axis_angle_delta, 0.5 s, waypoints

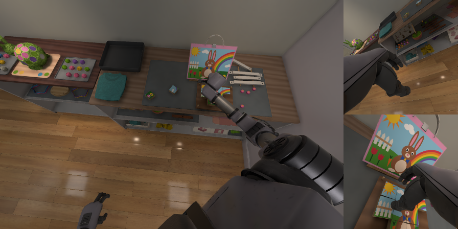R 432 -545 94, 1 -1 -100, 53 -85 1, 60, tips 15 9 124, 24 84 125, 5 84 126, -11 40 66, -27 38 59. L 259 332 96, 0 0 -100, -85 53 0, 60, tips 15 -9 124, 24 -84 126, 5 -84 126, -11 -40 66, -27 -38 59. Base. Head -39 69. Camera 203 -36 827, 28 -23 -93, -63 -77 0

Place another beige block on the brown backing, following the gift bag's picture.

right position: 9.6 10.6 -0.7; rotation: -0.01 0.02 -1.00 10.6; gripper: 6.0; thumb: 0.0 0.0 0.0; index: 0.0 0.0 0.0; middle: 0.0 0.0 0.0; ring: 0.0 0.0 0.1; little: 0.0 0.0 0.0
left position: 0.0 -0.1 0.0; rotation: -0.63 0.61 0.47 0.3; gripper: 6.0; thumb: 0.0 0.0 0.0; index: 0.0 0.0 0.0; middle: 0.0 0.0 0.0; ring: 0.0 0.0 0.0; little: 0.0 0.0 0.0
base: 0.0 0.0 0.0
